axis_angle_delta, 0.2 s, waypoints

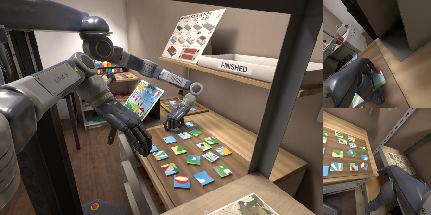R 343 -80 174, 0 0 -100, 100 0 0, 96, tips 15 -12 123, 21 106 124, 4 106 125, -13 107 122, -28 104 102. L 402 323 10, -1 0 -100, 75 66 0, 36, tips 15 -12 111, 15 -82 113, 6 -43 74, -10 -40 66, -22 -39 59. Base. Camera 535 -444 458, -23 89 -39, 97 26 1

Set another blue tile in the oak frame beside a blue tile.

right position: 0.0 0.0 0.0
left position: 0.0 0.0 -0.1; rotation: 0.65 -0.73 0.22 0.1; gripper: 3.0; thumb: 0.1 -0.5 -0.5; index: 0.1 0.4 -0.5; middle: 0.0 0.0 0.0; ring: 0.0 0.0 0.0; little: 0.0 0.0 0.0
base: 0.0 0.0 0.0
